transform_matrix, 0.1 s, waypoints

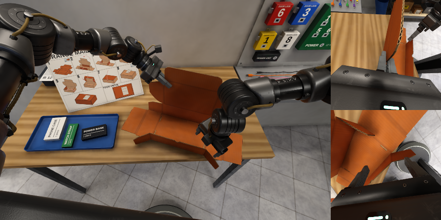R 421 -122 112, 13 7 -99, -74 -65 -14, 100. L 625 54 220, -14 -75 -64, -98 18 0, 3. Base. Head 7 53. Camera 122 8 696, 60 7 -79, 12 -99 0
right matrix: 0.654 -0.745 0.131 0.421 -0.756 -0.652 0.068 -0.122 0.035 -0.143 -0.989 0.112; gripper: 0.100
left matrix: -0.116 -0.983 -0.142 0.625 -0.631 0.183 -0.754 0.054 0.767 0.003 -0.642 0.220; gripper: 0.003
base: 0.000 0.000 0.000
head: 0.122 0.918

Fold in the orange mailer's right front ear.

right matrix: 0.592 -0.800 0.098 0.411 -0.806 -0.587 0.079 -0.120 -0.006 -0.126 -0.992 0.111
left matrix: -0.101 -0.983 -0.151 0.623 -0.635 0.180 -0.751 0.055 0.766 0.020 -0.643 0.211; gripper: 0.000
head: 0.114 0.912
